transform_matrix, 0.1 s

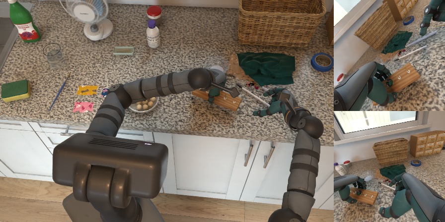R 597 84 113, -25 66 -71, 93 36 0, 44, tips 15 6 124, 15 87 126, 6 43 74, -10 41 66, -21 39 60. L 543 232 52, 0 0 -100, -92 -39 0, 45, tips 15 -17 124, 21 -77 126, 4 -77 125, -13 -77 122, -27 -74 109. Camera 31 -244 1015, 30 46 -84, 79 -61 -6
right matrix: -0.254 0.933 -0.254 0.597 0.662 0.359 0.658 0.084 0.705 -0.002 -0.709 0.113; gripper: 0.044; thumb: 0.015 0.006 0.124; index: 0.015 0.087 0.126; middle: 0.006 0.043 0.074; ring: -0.010 0.041 0.066; little: -0.021 0.039 0.060
left matrix: 0.388 -0.922 -0.001 0.543 -0.922 -0.388 -0.002 0.232 0.001 0.001 -1.000 0.052; gripper: 0.045; thumb: 0.015 -0.017 0.124; index: 0.021 -0.077 0.126; middle: 0.004 -0.077 0.125; ring: -0.013 -0.077 0.122; little: -0.027 -0.074 0.109

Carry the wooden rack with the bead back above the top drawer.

right matrix: -0.254 0.933 -0.254 0.597 0.662 0.359 0.658 0.084 0.705 -0.001 -0.709 0.113; thumb: 0.015 0.007 0.124; middle: 0.006 0.044 0.074; ring: -0.010 0.041 0.065; little: -0.022 0.039 0.059
left matrix: 0.442 -0.897 -0.001 0.532 -0.897 -0.442 -0.002 0.277 0.001 0.002 -1.000 0.052; gripper: 0.030; thumb: 0.015 -0.033 0.121; index: 0.021 -0.069 0.124; middle: 0.005 -0.072 0.124; ring: -0.013 -0.074 0.122
